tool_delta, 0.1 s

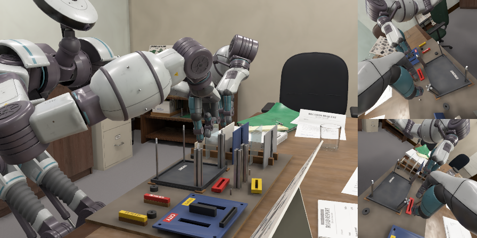R 69 286 1117, 0 100 0, 49 0 87, 17, tips 21 32 153, 23 84 155, 9 54 93. L 150 284 1283, 0 100 0, 40 -1 92, 17, tips 22 -32 153, 23 -84 155, 9 -54 93. Base. Camera 1223, 0 21 98, 100 1 0

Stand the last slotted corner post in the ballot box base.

R455486491500500497501t500500500i500500499m500500500 L459470488500500502501t500500500i500500500m500500500 B500500500
